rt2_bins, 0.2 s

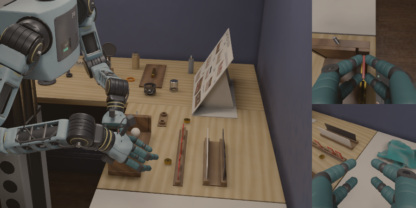R 451 -320 207, 67 47 -57, 57 -82 0, 24, tips 19 -20 131, 19 20 131, -19 20 131, -19 -20 131. L 283 -93 71, 9 -64 -76, -99 -14 0, 0, tips 18 8 131, 19 -8 131, -19 -8 130, -19 7 131. Base. Camera 668 -1361 895, -17 88 -44, 98 19 1

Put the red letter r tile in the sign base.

0 128 128 128 128 128 128 200 128 128 128 128 128 128 128 128 128 128 128 128 128 128 128 128 128 128 247 128 134 129 128 119 130 128 121 130 128 135 130 128 128 128
